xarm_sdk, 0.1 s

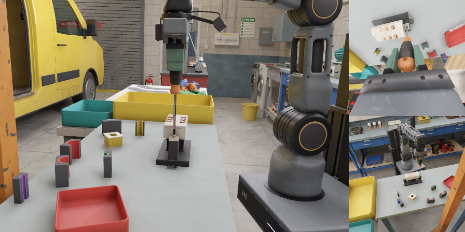R 403 -8 252, -2 0 -100, 26 97 0, 31. Base. Camera 535 723 298, -17 -96 -22, -98 17 4
arm.set_servo_cartesian([403.2, -7.6, 252.0, -179.9, -1.2, 164.8])
arm.set_gripper_position(284)
base.move(0.0, 0.0, 0.0)

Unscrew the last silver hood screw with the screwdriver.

arm.set_servo_cartesian([403.1, -7.7, 258.2, -179.9, -1.2, 151.1])
arm.set_gripper_position(0)
